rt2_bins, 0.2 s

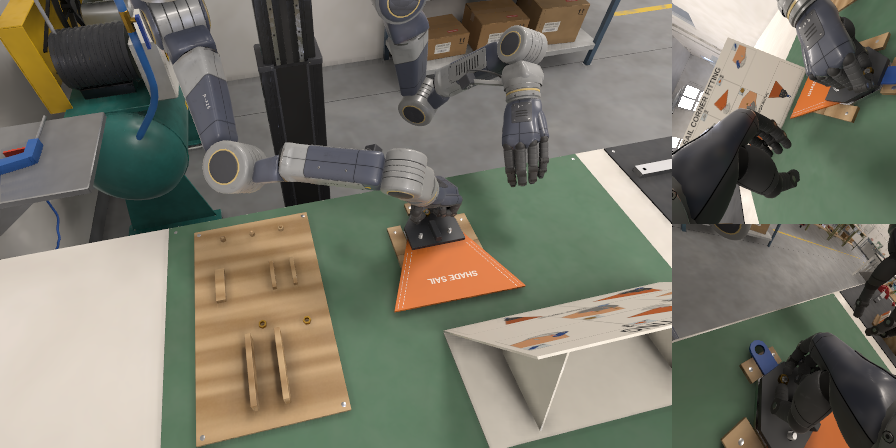R 397 205 11, 0 -1 -100, -46 89 -1, 4, tips 18 33 107, 18 61 108, 7 43 70, -10 40 62, -21 40 57. L 400 377 96, 33 18 -93, -83 52 -20, 30, tips 15 -24 125, 21 -69 126, 4 -69 125, -12 -70 122, -27 -72 109. Base. Camera 909 -79 699, -61 11 -78, 22 98 -3

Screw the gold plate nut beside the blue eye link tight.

0 128 129 128 130 129 177 253 128 130 127 128 128 128 128 128 128 128 128 128 128 128 128 128 128 128 128 128 128 176 128 128 128 128 128 128 128 128 128 128 128 128 128 128 128 128 128 128
